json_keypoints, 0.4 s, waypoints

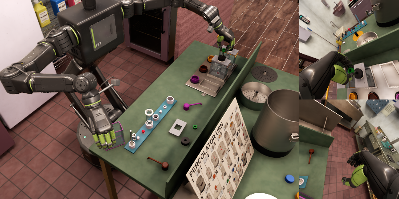R 541 -396 265, 1 0 -100, 93 -37 1, 50, tips 15 14 124, 21 79 125, 4 80 125, -12 80 122, -27 82 109. L 563 448 208, 1 5 -100, -91 -41 -3, 14, tips 16 -31 124, 24 -59 125, 7 -60 125, -10 -43 58, -21 -42 52. Base. Camera 1033 -721 1066, -45 52 -73, 76 65 -1
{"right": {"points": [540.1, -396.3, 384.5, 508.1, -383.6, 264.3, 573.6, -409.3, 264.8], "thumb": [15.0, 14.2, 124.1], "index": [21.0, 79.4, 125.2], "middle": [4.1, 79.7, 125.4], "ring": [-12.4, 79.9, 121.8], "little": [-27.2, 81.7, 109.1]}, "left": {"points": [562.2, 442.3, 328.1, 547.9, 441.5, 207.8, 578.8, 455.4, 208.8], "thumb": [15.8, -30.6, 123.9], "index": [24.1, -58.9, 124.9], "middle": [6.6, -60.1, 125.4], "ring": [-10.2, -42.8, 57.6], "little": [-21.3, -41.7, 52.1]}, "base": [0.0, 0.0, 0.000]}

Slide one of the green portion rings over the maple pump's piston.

{"right": {"points": [540.0, -396.4, 384.5, 507.9, -383.5, 264.3, 573.6, -409.4, 264.8], "thumb": [15.1, 14.8, 124.5], "index": [20.9, 79.7, 125.2], "middle": [4.0, 79.5, 125.4], "ring": [-12.5, 80.6, 121.7], "little": [-27.1, 81.8, 109.1]}, "left": {"points": [562.9, 442.6, 315.3, 554.8, 444.7, 195.2, 573.1, 452.8, 195.8], "thumb": [16.8, -38.0, 122.0], "index": [23.0, -55.5, 124.0], "middle": [6.0, -56.4, 123.4], "ring": [-10.6, -42.3, 57.1], "little": [-20.9, -41.7, 52.2]}, "base": [0.0, -0.2, 0.000]}
